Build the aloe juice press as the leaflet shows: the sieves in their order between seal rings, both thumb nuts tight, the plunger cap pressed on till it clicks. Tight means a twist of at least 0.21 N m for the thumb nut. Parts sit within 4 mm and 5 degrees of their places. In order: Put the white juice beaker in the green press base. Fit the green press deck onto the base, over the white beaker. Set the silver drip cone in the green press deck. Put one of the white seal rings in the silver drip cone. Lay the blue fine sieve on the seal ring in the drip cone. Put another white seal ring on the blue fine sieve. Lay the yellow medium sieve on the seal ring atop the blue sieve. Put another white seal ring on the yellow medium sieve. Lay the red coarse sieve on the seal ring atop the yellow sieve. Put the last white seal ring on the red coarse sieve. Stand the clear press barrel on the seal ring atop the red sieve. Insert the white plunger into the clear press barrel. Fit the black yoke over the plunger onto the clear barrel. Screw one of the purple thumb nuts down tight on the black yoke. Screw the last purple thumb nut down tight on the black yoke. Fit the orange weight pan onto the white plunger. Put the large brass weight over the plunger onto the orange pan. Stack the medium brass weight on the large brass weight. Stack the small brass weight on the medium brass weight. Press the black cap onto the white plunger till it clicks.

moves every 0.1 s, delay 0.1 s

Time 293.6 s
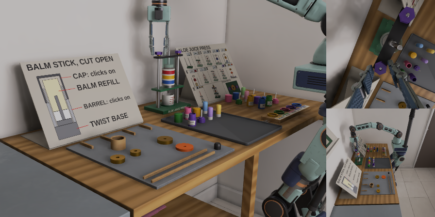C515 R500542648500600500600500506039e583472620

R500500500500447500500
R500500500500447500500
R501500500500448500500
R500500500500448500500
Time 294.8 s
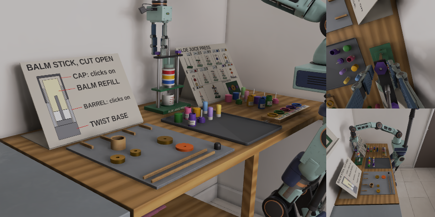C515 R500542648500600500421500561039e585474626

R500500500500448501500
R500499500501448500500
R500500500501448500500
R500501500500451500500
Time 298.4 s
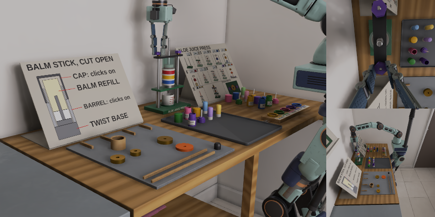C515 R500543648500600500582500443027e583471619

R500500500500552499500
R500500500500548500500
R500500500500531500500
hold
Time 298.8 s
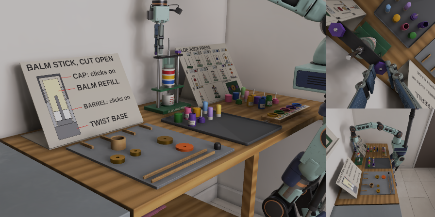C515 R500543648500600500518500402027e582471617

hold
R500500500500500500500
hold
R500500500500500500514
R500500500500500500512
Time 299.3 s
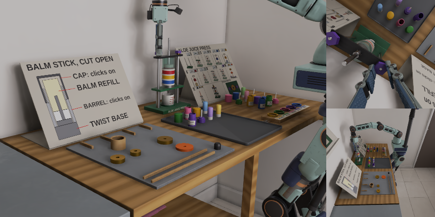C515 R500543648500600500509500400027e582471617

hold
hold
R500500500500496500500
R500500500500478500500
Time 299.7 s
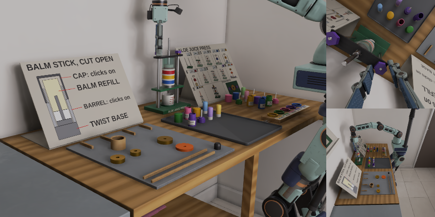C515 R500543648500600500510500400039e582471617

R500500500500458500500
R500500500500449500500
R500500500500447500500
R500500500500448500500
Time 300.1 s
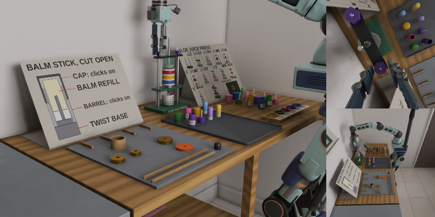C515 R500543648500600500566500425039e582472618

R500500500501447500500
R500500500501447500500
R500500500500447500500e504501508
R500501501500448500500
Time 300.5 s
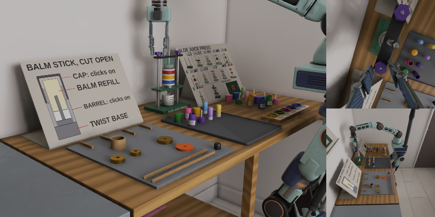C515 R500543648500600500600500497039e583472619

R500500501500448500500
R500500499500448500500
R500500499500448500500
R500500500500448500500
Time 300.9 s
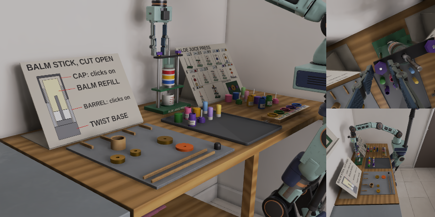C515 R500543648500600500572500570039e584472622

R500500501500448500500
R500500500500448500500
R500500500500447501500
R500500500500448501500
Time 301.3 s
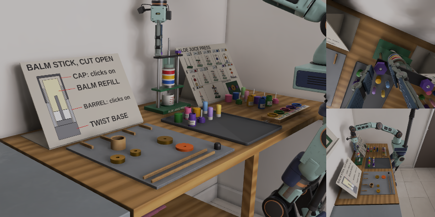C515 R500543648500600500500500600039e584473624

R500500500501447500500
R500501499501447500500
R500500500500448500500
R501499501500448500500
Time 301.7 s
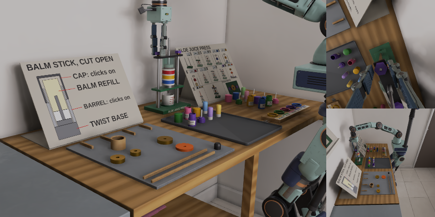C515 R500543648500600500427500569039e585473626

R500500500500448500500
R500500500500448500500
R500500500501448500500
R500501500501447501500
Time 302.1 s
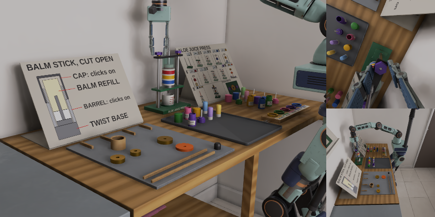C515 R500543648500600500400500496039e585474627

R500500500500451501500
R500500500500469500500
hold
hold
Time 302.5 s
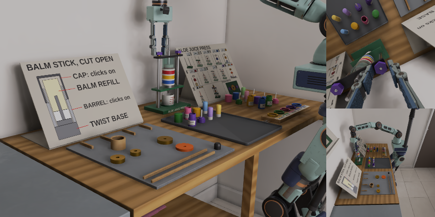C515 R500543648500600500418500442039e585474628

R500500500500500500483
hold
R500500500
hold
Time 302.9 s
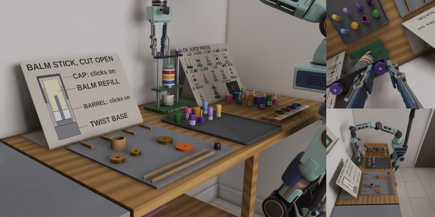C515 R500543648500600500419500442028e585474628

hold
hold
R500500500500504500500
R500500500500523500500
R500500500500542500500
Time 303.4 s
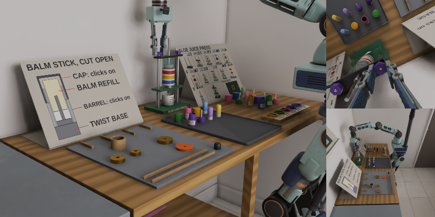C515 R500543648500600500417500444027e585474628

R500500500499551500500
R500500500499552500500e500500500
R500500500500552500500
R500500500500553500500
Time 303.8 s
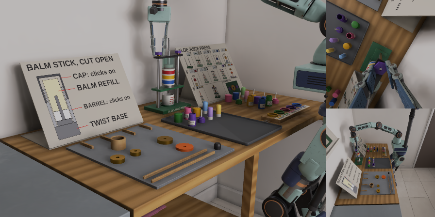C515 R500543648500600500401500512027e585474627

R500500500499552500500
R500500500499552500500
R500500500499553500500
R500500500499553500500
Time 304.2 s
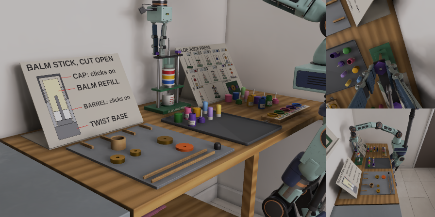C515 R500543648500600500440500580027e585473626

R500500500499553499500
R500500500499552499500
R500500500500551500500
R500500500500553500500
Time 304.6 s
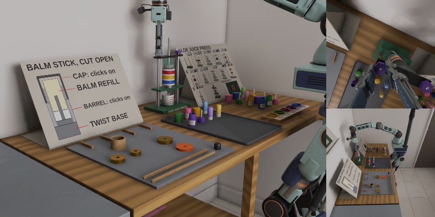C515 R500543648500600500516500599027e584473624

R500500500499552500500
R500500500500553500500
R500500500500552500500
R500500500499552500500
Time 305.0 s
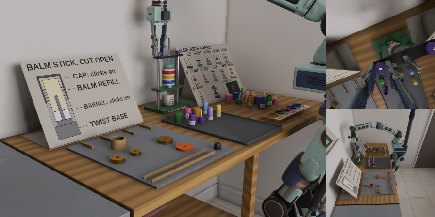C515 R500543648500600500582500557027e584472622

R500500500499552500500
R500500500500553500500
R500500500500553500500
R500500500500553500500
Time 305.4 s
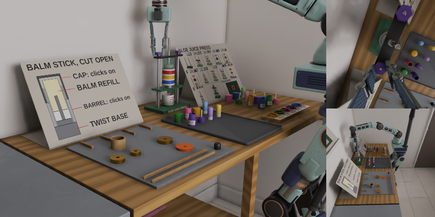C515 R500543648500600500598500480027e583471620

R500500500500553500500
R500500500499553500500
R500500500499553500500
R500500500499550500500
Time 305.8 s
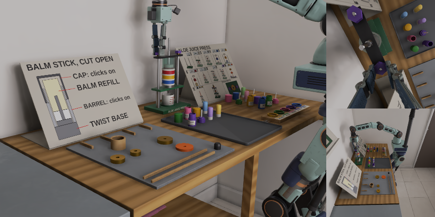C515 R500543648500600500554500416027e582471618

R500500500500531499500
hold
R500500500500501500500
hold
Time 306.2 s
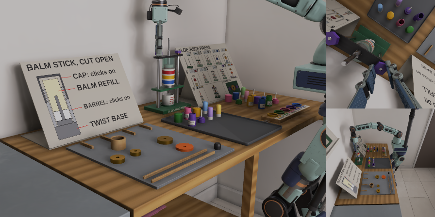C515 R500543648500600500509500400027e582472616

hold
R500500500500500500514
R500500500500500500512
hold
hold
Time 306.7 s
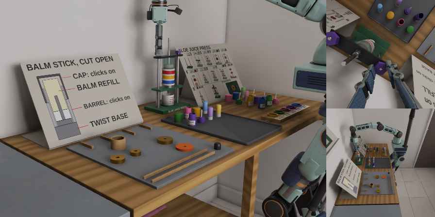C515 R500543648500600500509500400034e582472616

R500500500500496500500
R500500500500478500500e502499506
R500500500500458500500
R500500501500449500500
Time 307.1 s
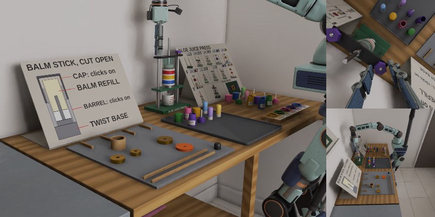C515 R500543648500600500523500403039e582472617

R500500500500447500500
R500500500500448500500
R500500500500448501500
R500500500500447501500
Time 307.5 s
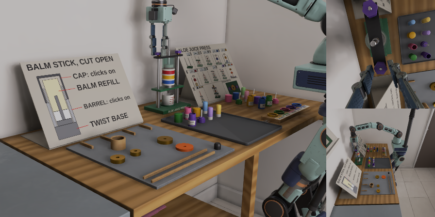C515 R500543648500600500586500448039e582472620

R500500500500447500500
R500500500501448500500
R500500500501448500500
R501499500500448500500
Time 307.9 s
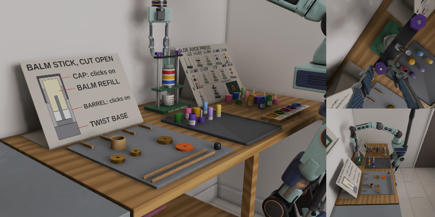C515 R500543648500600500597500526039e583472621

R500500500500448500500
R500501500500447500500
R500500500500448500500
R500500500500448500500
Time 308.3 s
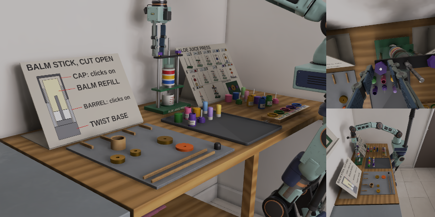C515 R500543648500600500548500588039e584472623

R500501500500448500500
R500500500501447500500
R500500500501448501500
R500499500500448500500
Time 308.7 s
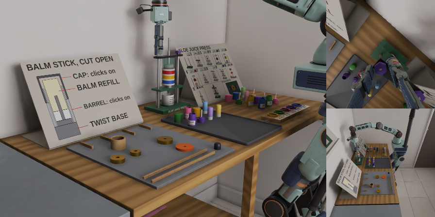C515 R500543648500600500470500595039e584473625

R500500500500447500500
R500501500500448500500
R500500500500448500500
R500500500500447500500
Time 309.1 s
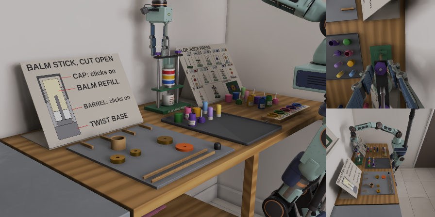C515 R500543648500600500411500545039e585473626

R500500500500447500500
R500500500500447501500e503501507
R500500500501452501500
R500500500501470500500
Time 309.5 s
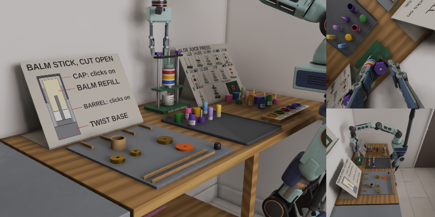C515 R500543648500600499406500466039e585475628

R500500499500490500500
hold
R500499501500500500484
R500499500
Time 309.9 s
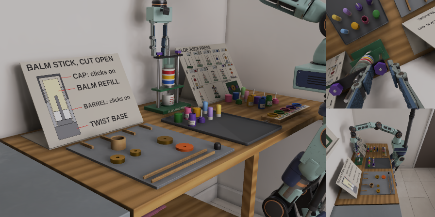C515 R500543648500600500418500442039e586474629

hold
hold
hold
hold
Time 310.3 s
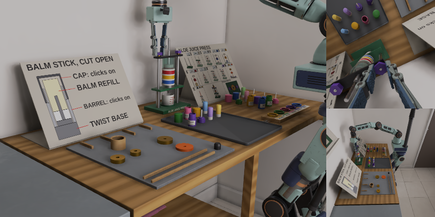C515 R500543648500600500419500442027e585474629

R500500500500504500495
R500500500500523500500
R500500500500542500500
R500500500500551500500
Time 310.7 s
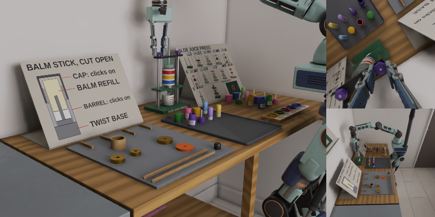C515 R500543648500600500407500463027e585474629

R500500500499553500500
R500500500499552500500
R500500500500553500500
R500500500500553500500
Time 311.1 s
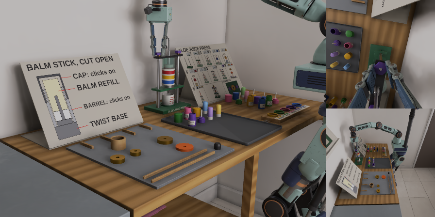C515 R500543648500600500409500541027e585473627

R500500500500553500500
R500500500499553500500
R500500500499553500500
R500500500499553499500
